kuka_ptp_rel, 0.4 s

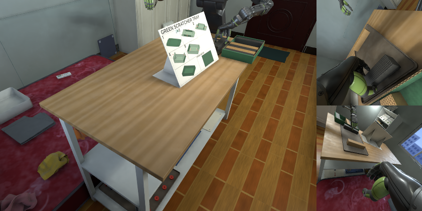R joints -6 56 32 109 94 -86 -38, 378 -398 926, 10 13 -99, 69 70 16, 36, tips 15 21 124, 21 72 125, 4 72 125, -12 73 122, -27 74 109. L joints 53 50 -52 77 101 -69 -88, 544 269 826, 31 -4 -95, 7 100 -1, 32, tips 15 -15 124, 15 -79 125, 7 -43 74, -10 -40 66, -21 -39 60. Torso joints 371. Base. Camera 1966 592 1384, -67 -39 -63, -50 87 0

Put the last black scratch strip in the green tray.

L: PTP_REL {A1 -0.08, A2 -0.12, A3 0.00, A4 -0.24, A5 -0.02, A6 0.05, A7 -0.21}
L: GRIP(23.5)
L: SET_thumb({thumb_x -0.2, thumb_y -5.1, thumb_z 0.0})
L: SET_index({index_x -0.1, index_y 7.2, index_z 0.1})
L: SET_little({little_x -0.3, little_y -0.1, little_z -1.0})
